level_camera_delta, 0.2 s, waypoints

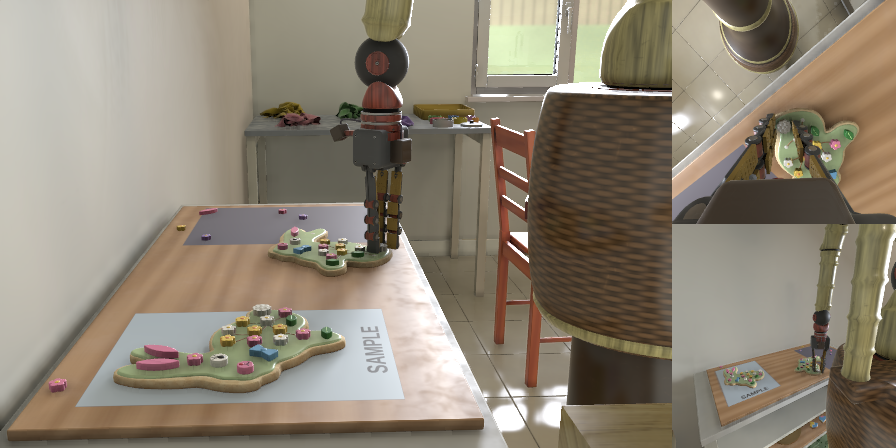R 69 308 1089, 0 100 0, -57 0 -82, 26. Base. Camera 353, 0 25 97, 100 1 0

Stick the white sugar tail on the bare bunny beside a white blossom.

R500497500500500500500 B500500500
